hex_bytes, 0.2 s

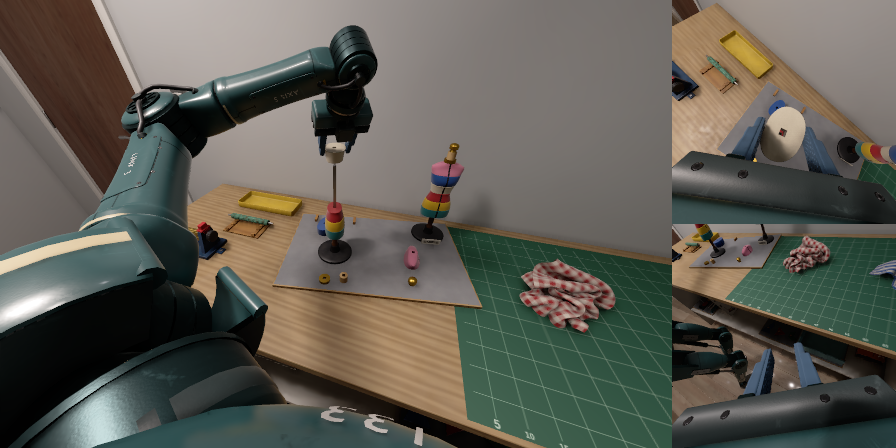R 621 321 -202, -24 65 73, 95 0 31, 29. L -2 176 530, -13 82 56, 97 -1 24, 52. Base. Head 42 37. Camera 526, 0 60 80, 100 0 0

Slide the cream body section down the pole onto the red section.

800800800800800800BC67C27FF84580080080092C800800800800800
